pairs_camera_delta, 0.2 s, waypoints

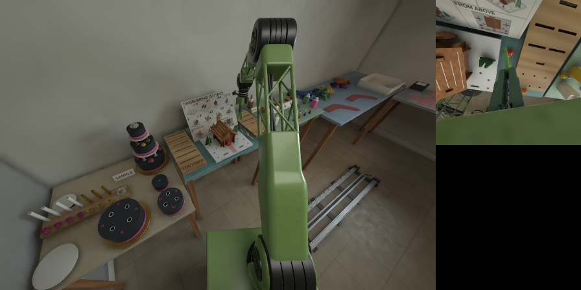R 174 -250 1116, 0 70 71, 53 -61 59, 5. Base. Camera 1633, 0 -70 -71

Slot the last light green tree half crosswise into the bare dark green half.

position x=-11 y=+13 z=-18 rotation rx=+0.0 ry=+6.5 rz=+6.6 grip=-5 | base forward=+0 left=+0 turn_left=+0.0
